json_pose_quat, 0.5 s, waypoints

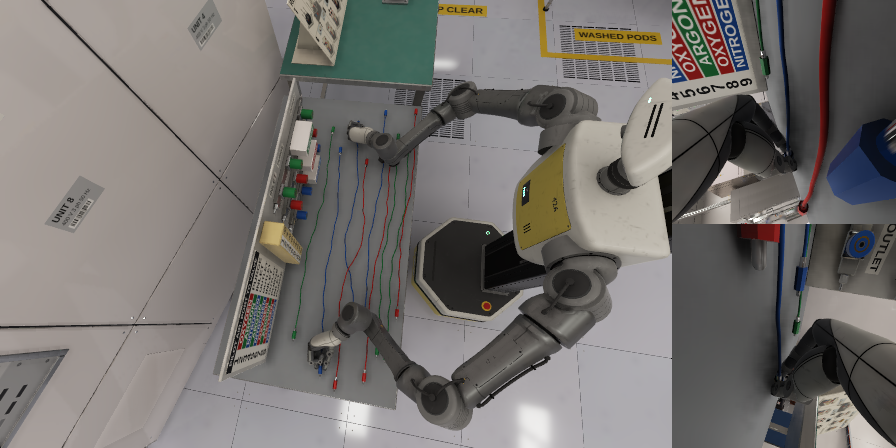R 663 -424 762, 10 -86 -50, 99 12 0, 2, tips 16 36 136, 17 62 137, 7 47 80, -11 44 71. L 653 535 761, -6 87 -49, -100 -7 0, 2, tips 16 -37 136, 17 -63 137, 7 -47 81, -11 -44 71. Base. Camera 546 369 1877, 12 -29 -95, -98 -16 -7
{"right": {"position": [0.663, -0.424, 0.762], "rotation": [0.375, 0.576, 0.647, -0.331], "gripper": 0.002, "thumb": [0.016, 0.036, 0.136], "index": [0.017, 0.062, 0.137], "middle": [0.007, 0.047, 0.080], "ring": [-0.011, 0.044, 0.071]}, "left": {"position": [0.653, 0.535, 0.761], "rotation": [0.343, -0.632, 0.589, 0.369], "gripper": 0.002, "thumb": [0.016, -0.037, 0.136], "index": [0.017, -0.063, 0.137], "middle": [0.007, -0.047, 0.081], "ring": [-0.011, -0.044, 0.071]}, "base": [0.000, 0.000, 0.000]}

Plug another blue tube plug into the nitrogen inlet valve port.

{"right": {"position": [0.663, -0.425, 0.762], "rotation": [0.372, 0.576, 0.648, -0.331], "gripper": 0.000, "thumb": [0.019, 0.062, 0.125], "index": [0.022, 0.037, 0.125], "middle": [0.007, 0.047, 0.075], "ring": [-0.011, 0.044, 0.067]}, "left": {"position": [0.652, 0.534, 0.762], "rotation": [0.341, -0.633, 0.591, 0.367], "gripper": 0.000, "thumb": [0.020, -0.064, 0.125], "index": [0.021, -0.038, 0.126], "middle": [0.007, -0.047, 0.074], "ring": [-0.011, -0.044, 0.066]}}
